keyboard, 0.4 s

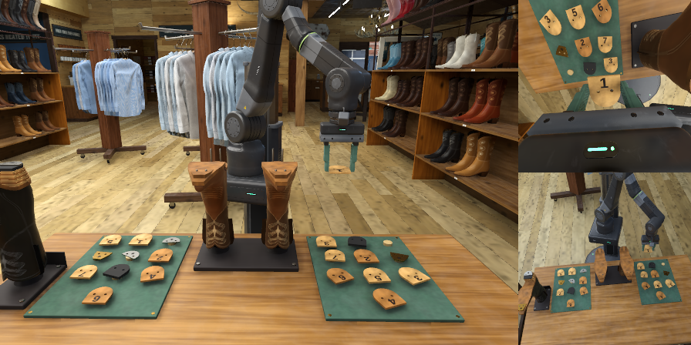R 219 253 913, 1 100 0, -99 1 10, 57. Base. Camera 1209, 0 28 96, 100 1 0

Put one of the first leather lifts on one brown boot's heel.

> a68 r59 s2 q4 x10
